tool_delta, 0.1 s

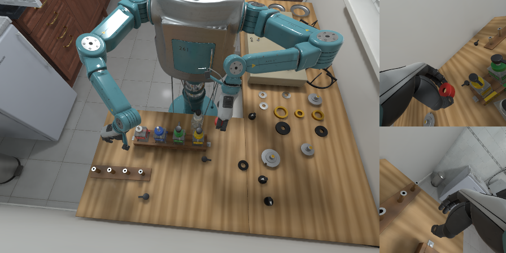R -314 766 294, 1 100 0, -99 1 14, 42, tips 15 18 124, 24 75 125, 7 75 125. L 125 656 334, 0 100 0, 8 0 100, 32, tips 16 -23 124, 24 -70 125, 6 -69 125. Base. Camera 893, 1 90 43, 100 -1 0

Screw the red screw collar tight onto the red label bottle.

R500500500500500500499t500500500i500500500m500499500 L500500500500500500485t503475493i498513497m500512496 B511494428
